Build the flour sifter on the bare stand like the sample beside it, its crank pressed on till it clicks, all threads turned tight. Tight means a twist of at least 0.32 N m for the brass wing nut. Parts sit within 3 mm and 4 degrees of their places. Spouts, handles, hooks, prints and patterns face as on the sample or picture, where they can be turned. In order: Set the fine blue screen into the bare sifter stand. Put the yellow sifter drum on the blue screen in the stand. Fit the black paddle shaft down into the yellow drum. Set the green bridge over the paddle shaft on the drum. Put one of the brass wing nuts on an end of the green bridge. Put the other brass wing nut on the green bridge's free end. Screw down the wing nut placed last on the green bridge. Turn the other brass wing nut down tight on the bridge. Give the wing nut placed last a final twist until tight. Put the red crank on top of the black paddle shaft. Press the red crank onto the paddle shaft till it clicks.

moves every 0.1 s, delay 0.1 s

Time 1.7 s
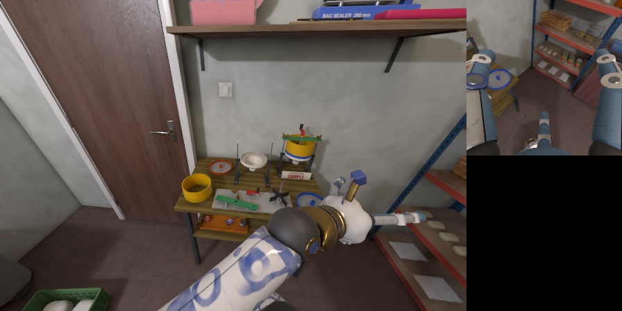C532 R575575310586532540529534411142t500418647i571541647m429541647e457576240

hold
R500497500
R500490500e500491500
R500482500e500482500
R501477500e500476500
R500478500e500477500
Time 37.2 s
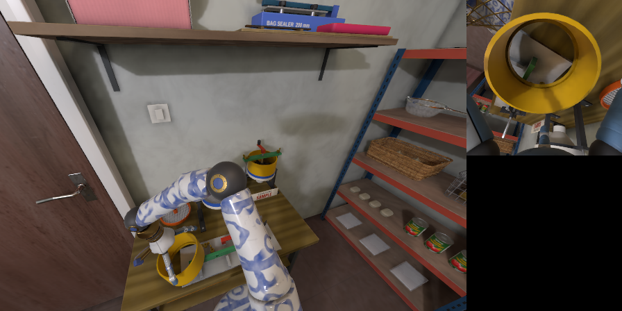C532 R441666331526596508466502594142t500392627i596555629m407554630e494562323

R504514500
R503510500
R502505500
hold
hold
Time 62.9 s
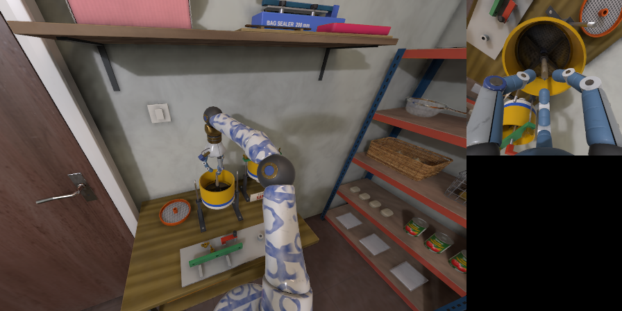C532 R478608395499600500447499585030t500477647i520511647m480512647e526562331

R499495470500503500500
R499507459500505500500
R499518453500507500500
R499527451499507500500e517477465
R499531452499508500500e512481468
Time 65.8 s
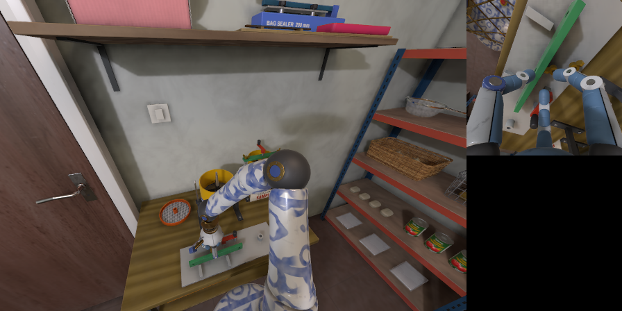C532 R477676340500600500467500595032t500476647i521512647m479512647e526552321

R500514499
R500511499
R500509500
R500505500
hold
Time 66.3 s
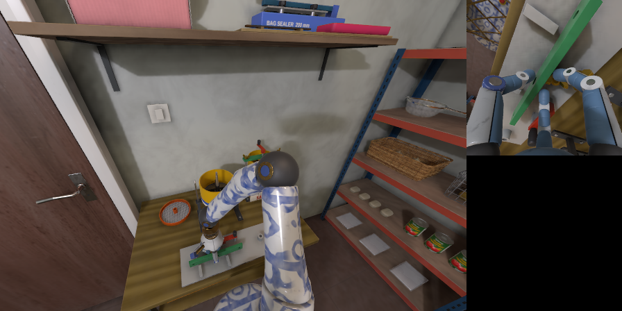C532 R477683339500600500467500594032t500476647i521512647m479512647e524555324

R500500500
Rt500503500i497499500m503498500
Rt500505500i495498500m505497500
Rt500505500i495498500
Rt500505500i495497500m505497500
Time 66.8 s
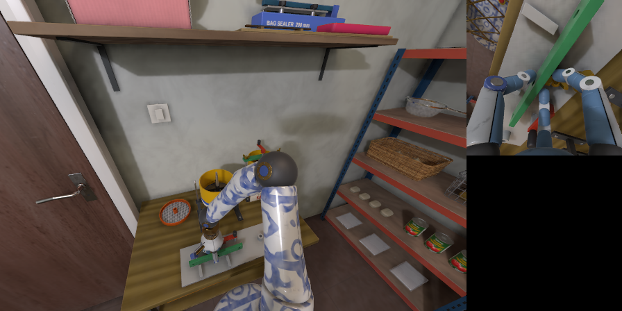C532 R477683339500600500467500594027t500479647i519511647m481511647e523555324

Ri497498500m502499500
Rt500504499i495497498m505497498
Rt500507497i492495495m509495495
Rt500508496i490493494m511493494
Rt500509496i493494496m508494496
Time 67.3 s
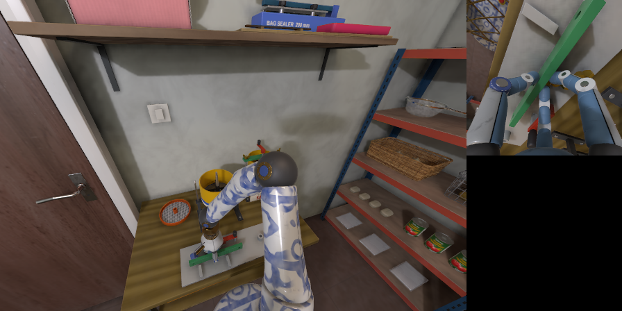C532 R477683339500600500467500594015t500483647i512508646m488508646e523555324

Rt500510495m504494497
Rm503494498
Ri496494498
Rt500509496i497494498
hold
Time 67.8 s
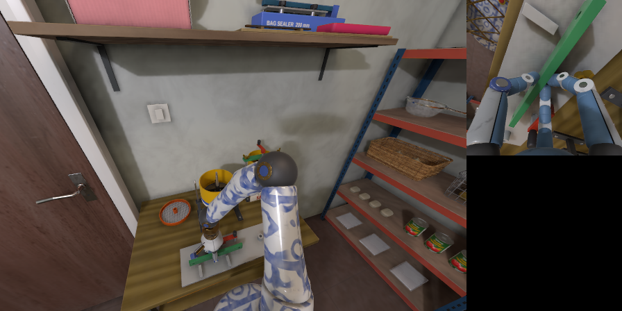C532 R477683339500600500467500594011t500484646i510507645m491507645e523555324

R500497499i497493497m502493497
R501495498
R501492497
R501491497i498493498m502493498
R500492495
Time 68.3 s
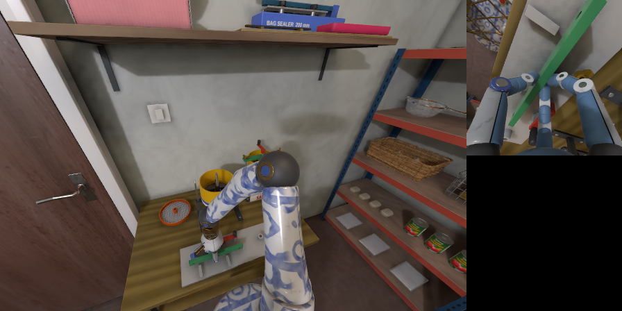C532 R477680338500600500467500594011t500483647i509507644m490507644e524553321

R499493492500501500500
R497495490
R496498489500501500500
R496501490t500511495i499493498m501493498
R497503493
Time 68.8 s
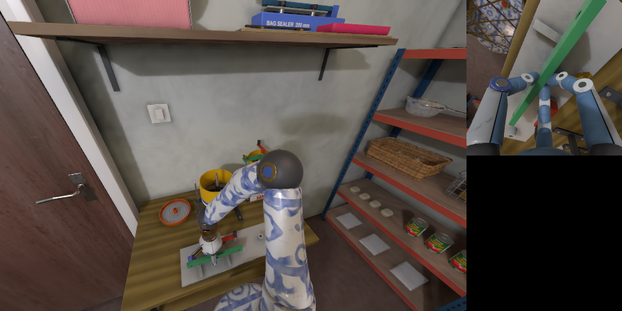C532 R476678334500600500468500595011t500483647i510507645m490506645e523551318

R499504496
R500504499t500508496i499496499m501496499
R500502500t500503499i500498500m500498500
Rt500499500i501500500m499500500
Rt500499500i501500500m499500500
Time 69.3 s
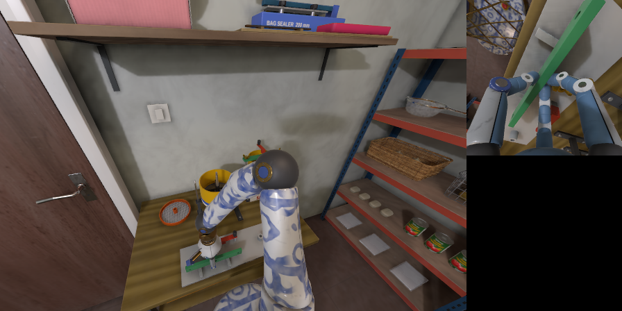C532 R475680332500600500468500595012t500482647i510507645m490507645e522551319

Rt500498500i502501500m498501500
Rt500498500i503501500m497501500
Rt500495499i507503500m493503500
Ri507503501m493503501
Rt500498500i506503501m494503501
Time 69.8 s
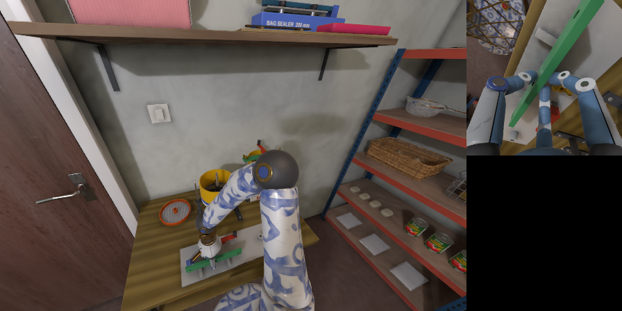C532 R475680332500600500468500595019t500479647i513508645m487508645e522551319

Rm496502501
Ri502501501
R500499498
R501498497
R502498495i501500500e503499499
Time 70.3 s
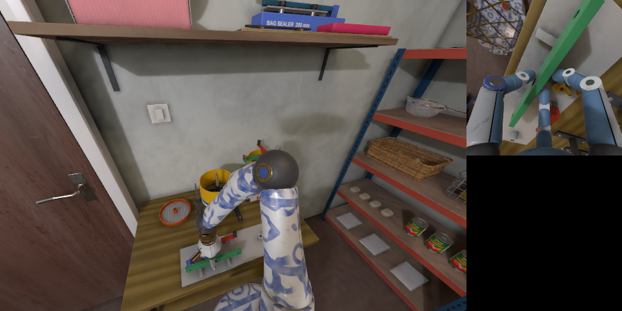C532 R475680332500600500468500595030t500477647i519512646m481511646e522551318

R502499495
R501501495
R501501496t500498500i502501500m497501500
R501502497
R501503499t500498500i502501500
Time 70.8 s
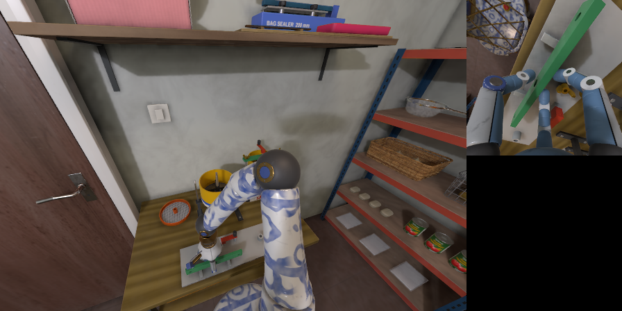C532 R476680330500600500468500595031t500476647i520512646m480512646e522551318

R500505500t500496500i504502500m497502500
R500505500t500498500i503501500
R500506500t500494500i505503500m495503500
R500507500t500498500i502501500m498501500
R499506500t500493500i506504500m494504500
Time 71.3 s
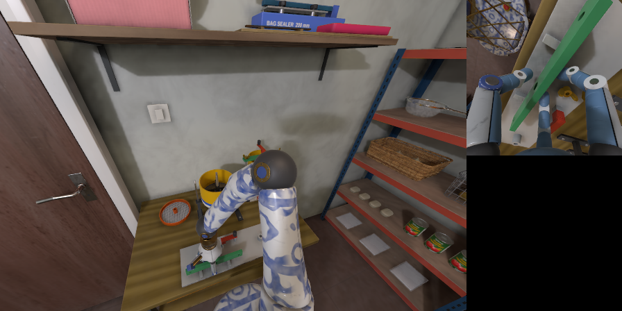C532 R476682330500600500468500595041t500471647i525514646m475514646e520552320

R500504500t500498500i502502500m498501500
R501501498t500494500i505503500m495503500
R501499497m496502500
hold
hold
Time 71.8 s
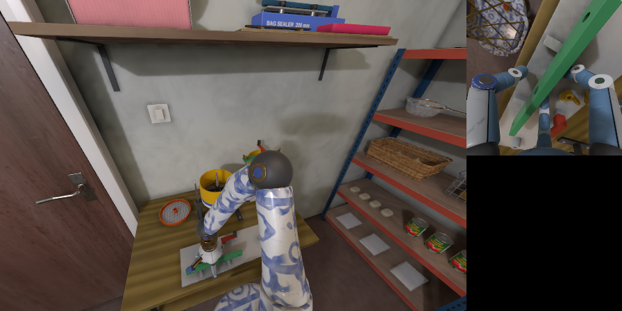C532 R476684329500600500468500595055t500464647i530518647m470518646e519552320

hold
hold
R502493500
R504487501
R506482501
R506482501
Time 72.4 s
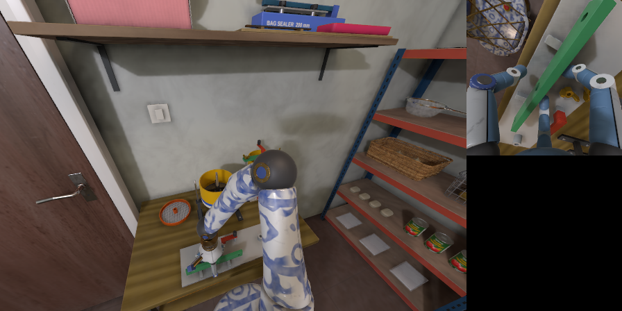C532 R477680329500600500468500595058t500463647i532518647m468518646e522549317

R507485499
R508490495
R507495492
R505499491
R503501493
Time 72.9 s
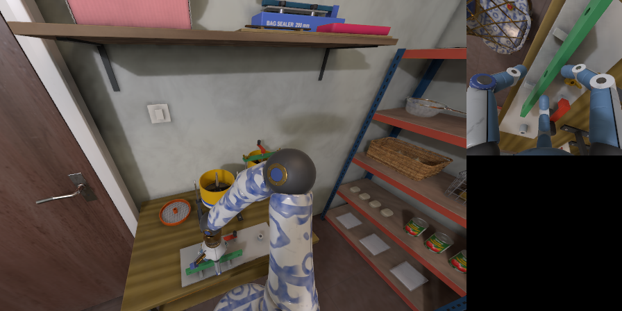C532 R481675327500600500468500595058t500463647i532518647m468518646e526546310

R502502496
R501503498
R500504499
hold
hold
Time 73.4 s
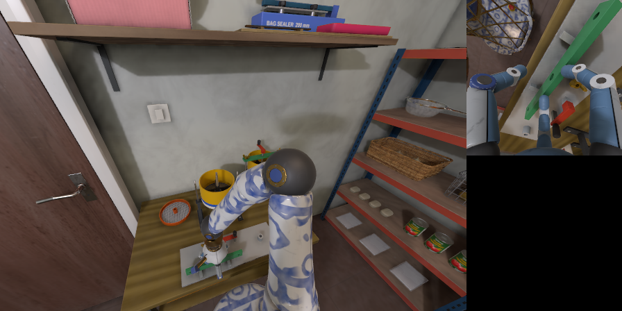C532 R481676325500600500468500595058t500463647i531518646m468518646e525546311

hold
R501501499
R501501497
R502501495m500500501
R502501494i501500501
R502501494
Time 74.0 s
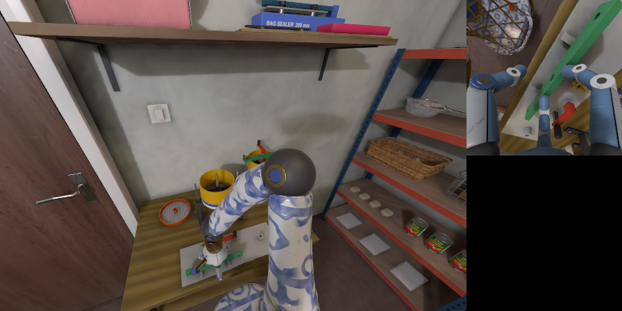C532 R482676324500600500468499595058t500463647i532519646m468519646e525545310

R502501494
R502502494i501500500
R502502495
R502501496
R501499497
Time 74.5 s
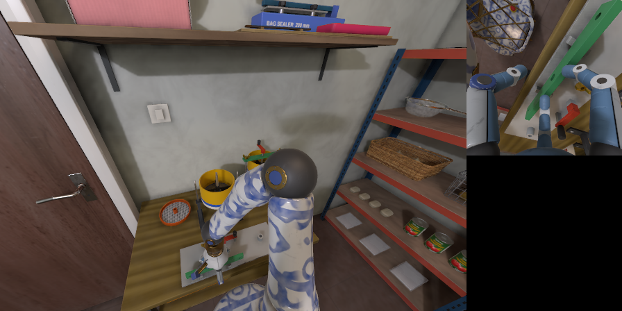C532 R483676321500600501468499595059t500463647i532519647m469519647e524544308

R500497501e506501501
R498495506
R497496511
R496499512i499500500
R497501511
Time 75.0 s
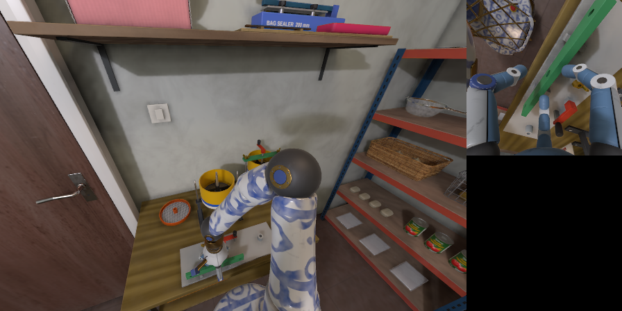C532 R482674324500600500468500595059t500463647i533519647m468519647e526544308

R497501508
R499500504
hold
hold
hold
R495503499502500494500t500506500i495497500m506497500
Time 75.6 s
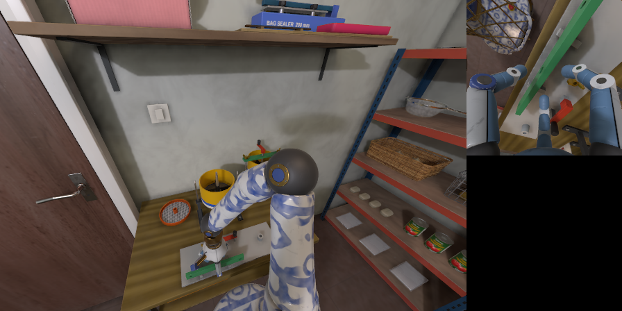C532 R481675327500600500468500595058t500463647i532519647m468519647e526546311

R491507498504501489500t500512500i490494500m511494500
R488509497505501486500t500513500i490494500m511494500
R489508497505501485500t500503499i496498499m504497499
R489508497505500484500t500507498i492495497m509495497
R489509498505500484500t500501500i500499500m501499500
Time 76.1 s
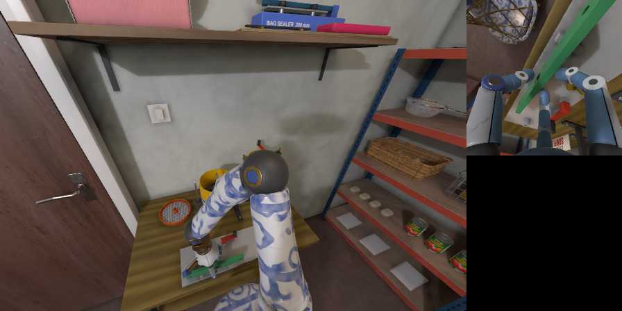C532 R477678326521598507469500595036t500474646i522513646m478513647e508551316

R490509498505500486500t500505499i496497499m505497498e465521513
R492507498505500488500t500506498i493496498m508496497
R495504498503500493500t500500501i500500501m500500501
Rm496502502
hold
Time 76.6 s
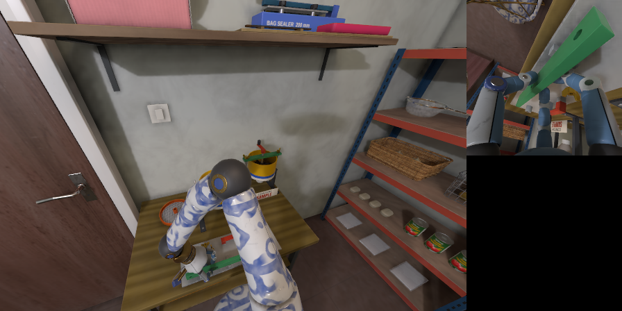C532 R474682325540591513469500595021t500481645i516509645m485509644e496558320

Rt500502500i499500501m501499501
Rt500506500i496498500m504498500
hold
Rt500505500i495497500m505497500
Rt500501500
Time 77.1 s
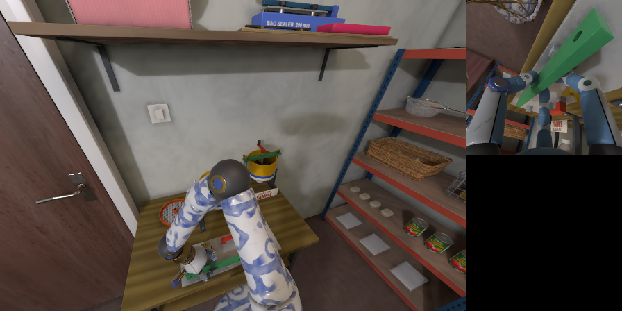C532 R474682325540591513469500595021t500483647i516510647m484510647e496558320

Rt500503499i498499499m502498499
Rt500507497i495496496m506496496
Rt500511495i491494494m510494494
Rt500511495i491493495m510493494
Rt500511495
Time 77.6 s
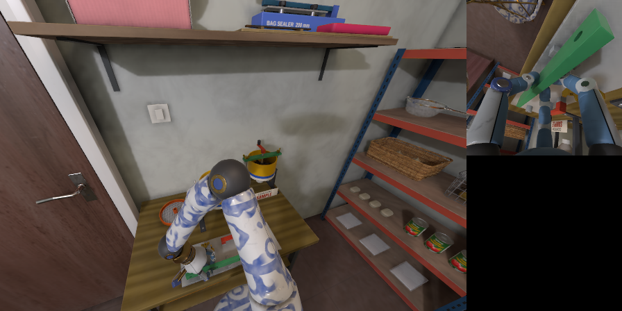C532 R474682325540591513469500595014t500484647i512508645m489508645e496558320

Ri495493497m504493497
Ri496493497
Rm503492497
hold
R500498500501500500500i497492497m502492497
R500496500503500501500
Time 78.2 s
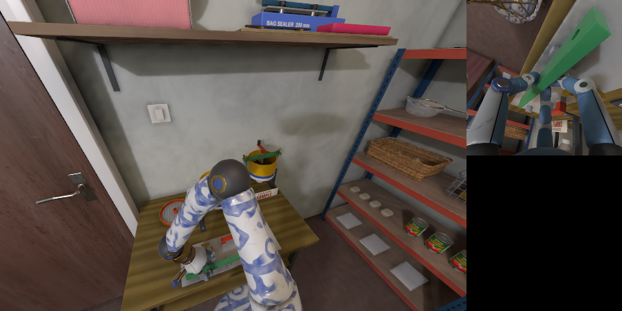C532 R474682325540591513469500595011t500484647i510508644m491508644e496558320

R500496500508501503500i493494496m507494496
R500497500513501505500
R500498499516501506500
R500498499517501506500
R500499499517501506500
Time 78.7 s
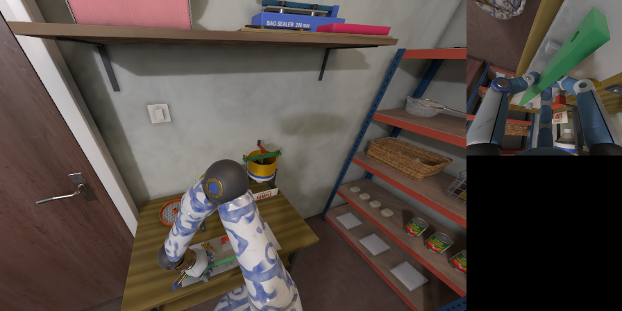C532 R474680326534589531471479593009t500484647i508508644m493508644e492553311

R499500499517501506500
R500501499517501506500
R500502498517501506500e480508493
R500503499515501506500
R500503499513500505500t500508496i497495497m503495497
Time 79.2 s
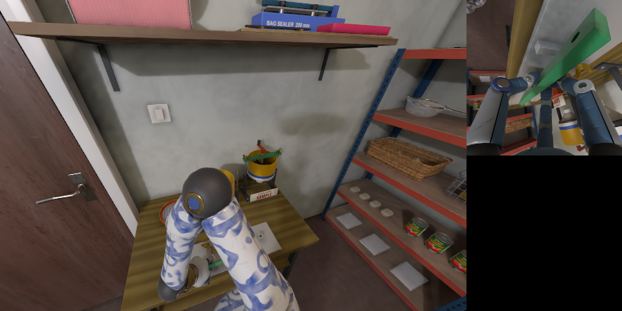C532 R474680326525579556476449583009t500484647i508508644m493508644e483555306

R500501496512499503500t500503499i499498499m501498499
R501499493509497500500t500499500i501500500m499500500
R501499494501498498500t500499500i501501500m499501500
R502499496493499496500t500501499
R502499499486500494500t500500499m499500500
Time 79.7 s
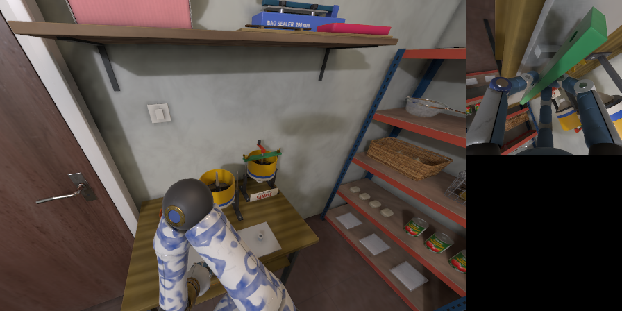C532 R474680325522571567476438574012t500482647i508508644m492508644e477559304

R501498501481500493500t500498499i502501500m498501500
R501495505479499495500t500492499i509504501m491504501
R503492508478498498500t500497500i506501502m494501502
R507492510476497503500t500494500i510503502m490503502
R509494512474496508500t500498501i507502502
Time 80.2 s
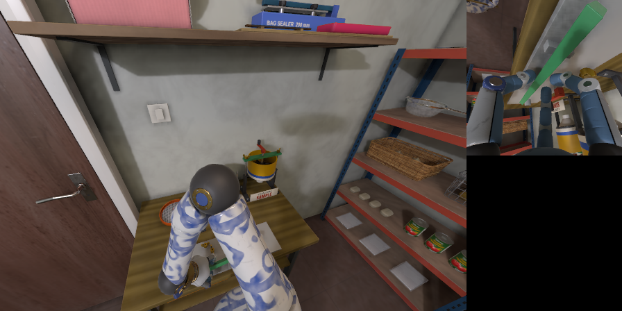C532 R475679325527588538470471591024t500477646i515511645m485511645e497549308

R512498512476496512500t500493500i511505501m489505501
R513501511479497515500t500489500i513507501m487506501
R511502508484498515500t500490500e547502516
R508501505489499512500m493503500
R504501502494500507500i503501500
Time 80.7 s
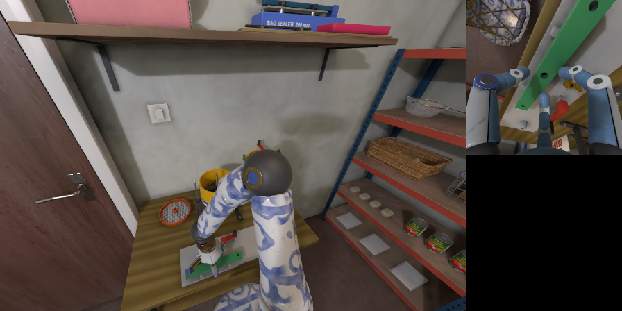C532 R479679329504600504468498595054t500465647i530518647m470517647e520548314

hold
hold
hold
hold
hold
R498501504500499500500i499500500
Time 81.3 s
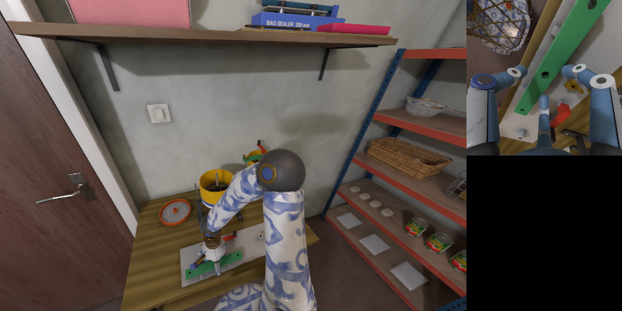C532 R480679329500600500469500595058t500464647i532519647m468518647e523548315

R495503507
R496507506500499500500m501500500
R498510502
R499510501
R499509500
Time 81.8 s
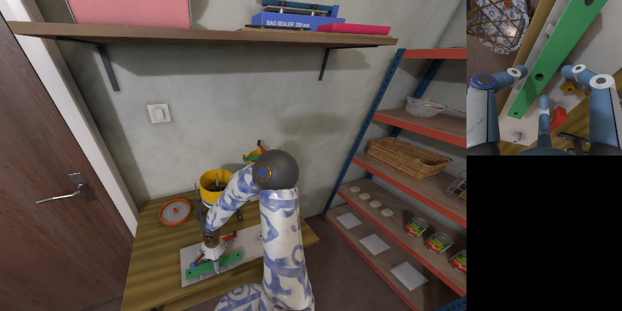C532 R478683331500600500467500594057t500464647i531519647m469518647e520551319

R500505500
R500502500
hold
Rt500504500i497498500m502498500
Rt500506500i496497500m504497500
Rt500506500i496497500
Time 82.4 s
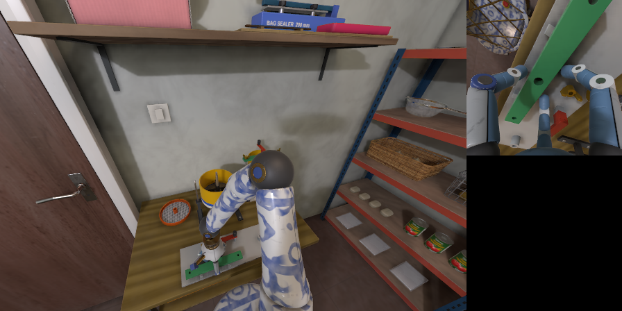C532 R478684331500600500467500594055t500464647i531518647m469518647e519552320

Rt500506500i495497500m504498500
Ri495497500m504498500
Rt500502500i499499500m502499500
Rt500505498i495496498m505496498
Rt500510496i490493495m510493496
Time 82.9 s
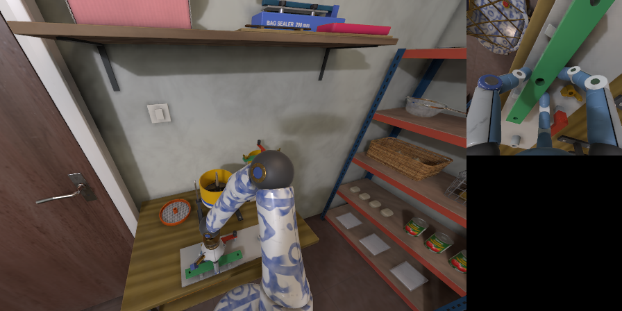C532 R478684331500600500467500594044t500470647i526515647m474516647e519552320

Rt500513495i487491494m513491494
Ri490492495m510492495
Rt500514495i492491497m507492497
Rt500513495i495491497m504492498
Rm504491498
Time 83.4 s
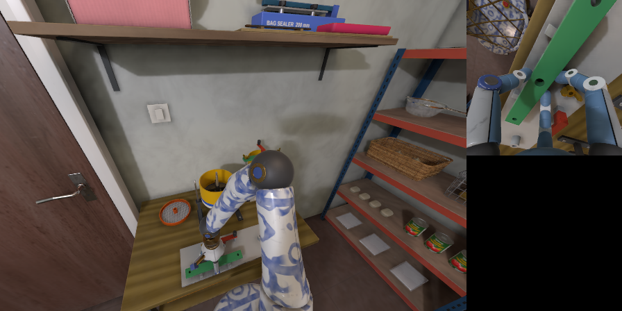C532 R478684331500600500467500594035t500471647i519514645m480514645e519552320

R500497500
R500487500i496490497m504491497
R500475500
R501463502499500500500i497489497m503491497
R501454505e524483472
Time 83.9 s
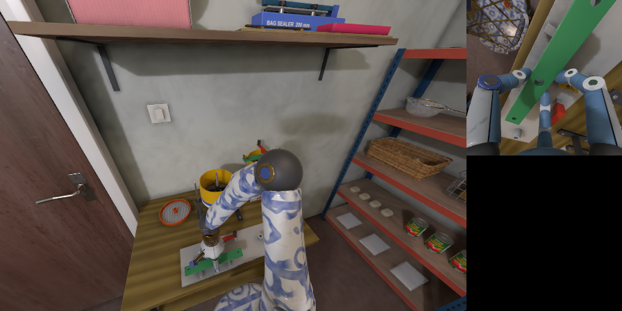C532 R479675332500600500467500594035t500471647i520513645m480513645e524547313

R501449509e522484469
R501447513499500500500i491494496m508494497
R500448517498500500500
R501450522
R501452527498501499500t500513496i494492497m506492497
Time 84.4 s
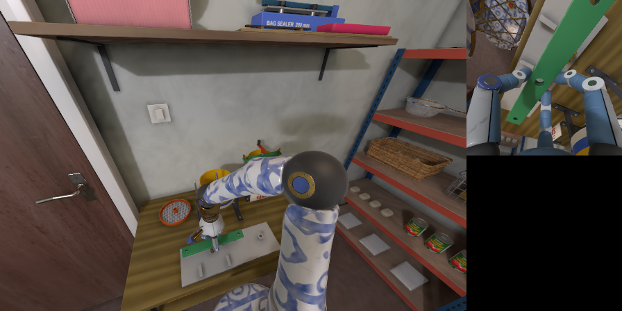C532 R479651338500600499467501594033t500471646i517514644m482514644e531541300

R502454530e506501503
R502457534
R502459538499501500500t500512496i496493497m504494497
R502462540498501499500t500511496i497494498m502494498
R502465542t500510497i498495499m501495499
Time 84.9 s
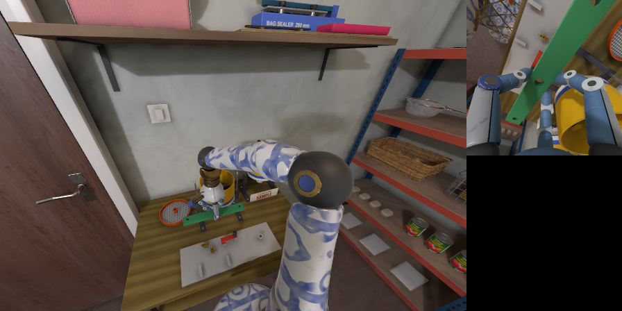C532 R479626357501600496468504595033t500471647i517514644m483514644e534543304

R502467544499501499500t500509497
R502469545
R502472545
R502476544500501499500i498495499m501495499e488524535
R502483537i499495499m501496499
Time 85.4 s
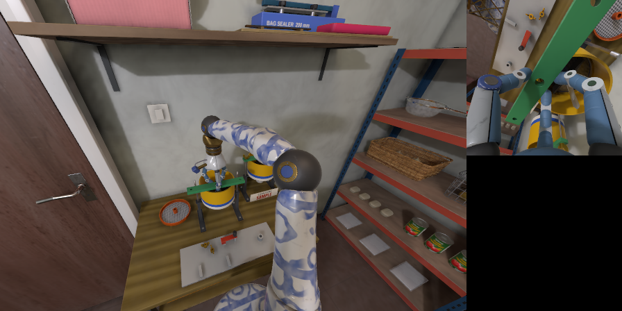C532 R480610380501600494469506595034t500471647i517514645m482514645e531552320

R502489528t500508498
R501495514
hold
R500500501500500500500m500496500
Rt500507498i501496499m499497500
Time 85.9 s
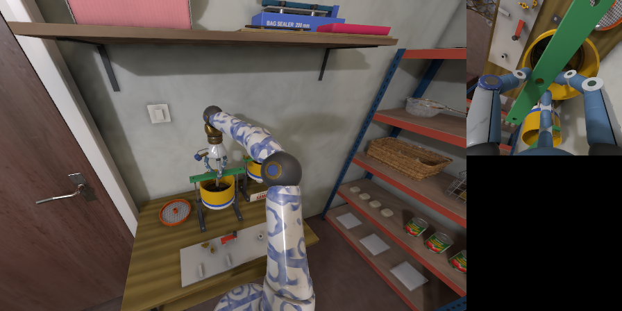C532 R480607387502600494469506595034t500471647i517514645m482514645e527557326

Rt500506498i502497500m498498500
Rt500505498m497498500
Ri503497500
R500500499t500507498i501496500m499497500
Rt500509497i497495498m503494498
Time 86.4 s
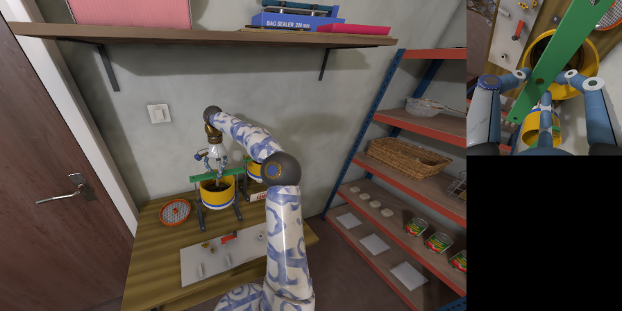C532 R480607387502600494469506595036t500471647i519515645m481515645e527557326

Rt500512496i493493497m506492497
Ri494493497m506493497
Ri495494497m505494497
Rt500510496i497494498m503494498
R499500504t500509497i499495499m502495499
R498501511501500500500m501496499
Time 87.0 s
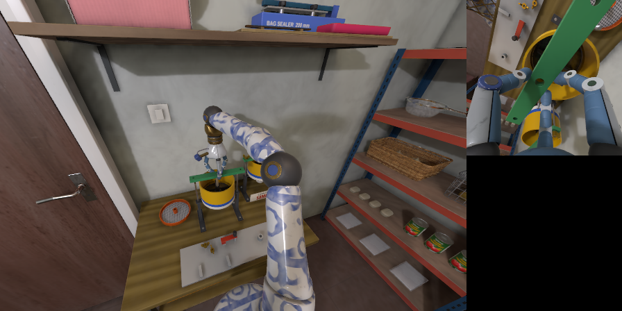C532 R480607388502600494469506595034t500471647i517514645m482514644e527558327

R496503517i498495499m502495499
R495504520501500499500
R495505519
R496506514501500500500
R498505508
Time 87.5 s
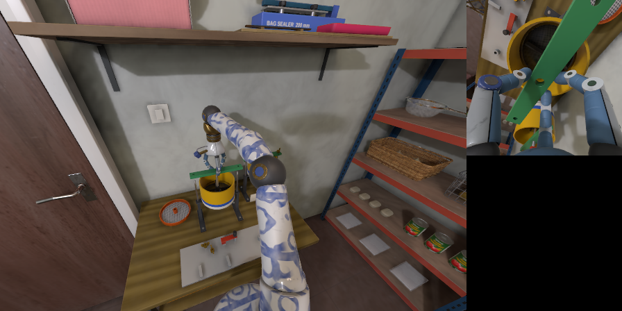C532 R478610396502600495469505595034t500471647i518514645m481515645e520565333

R499503504501500500500
R500502501t500508498i499495499m501495499
R500503500
R500505500m501496499
R500509500i500496499m500496499
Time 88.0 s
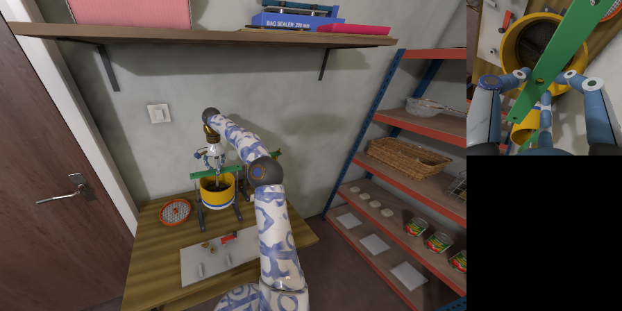C532 R477612398502600496469505595034t500471647i518514645m481514645e520565333

R500512500t500507498i501496500m499497500
R500513499t500506498i502497500m498497500
R500513499
R500513500
R500513500m499497500
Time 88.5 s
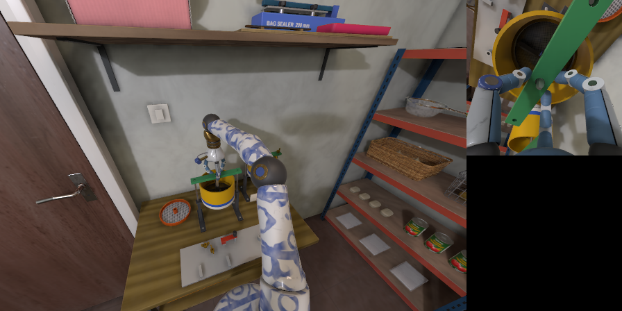C532 R477619397502600496469505595036t500471647i519515645m481515645e522565334

R500513500t500507498i499495499m500496500
R501510500t500508497i498495498m502495499e505503502
Rt500509497i496494498m504494498e504503502
Rm504496498
R500500500t500509498m503496499
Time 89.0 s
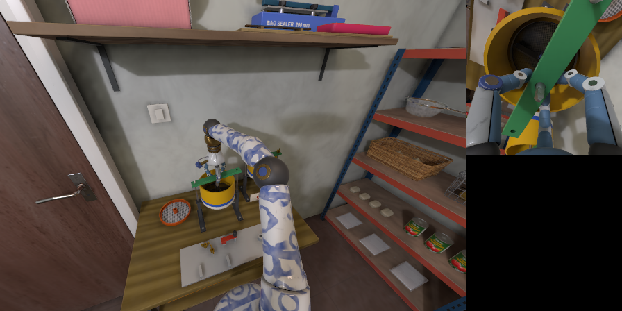C532 R477623397502600496469505595031t500473646i518514644m482512644e524566334

Rt500508498m502497499
R500501500500501503500t500504499i500497500m499499501
R501503500499501508500t500502499i502498501m497500501
R502505500498501510500t500501500i503499501m496501501
R501507500499501508500i503499501m496501501
